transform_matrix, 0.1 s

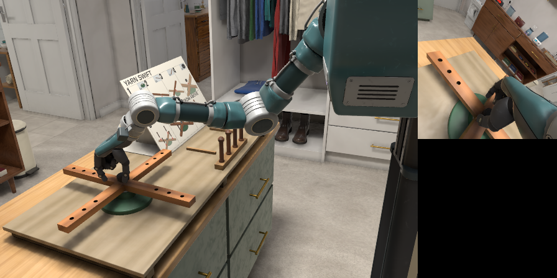R 632 -46 125, -1 -1 -100, 100 4 -1, 27, tips 16 17 125, 15 74 125, 6 43 75, -10 40 66, -21 39 59. Base. Camera 169 756 619, 21 -89 -40, -98 -22 -4
matrix: -0.044 0.999 -0.009 0.632 0.999 0.044 -0.015 -0.046 -0.014 -0.010 -1.000 0.125; gripper: 0.027; thumb: 0.016 0.017 0.125; index: 0.015 0.074 0.125; middle: 0.006 0.043 0.075; ring: -0.010 0.040 0.066; little: -0.021 0.039 0.059
base: 0.000 0.000 0.000

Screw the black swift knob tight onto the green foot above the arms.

matrix: -0.043 0.999 -0.007 0.601 0.999 0.043 -0.014 -0.050 -0.014 -0.008 -1.000 0.125; gripper: 0.022; thumb: 0.018 0.022 0.124; middle: 0.006 0.043 0.074; ring: -0.010 0.041 0.065
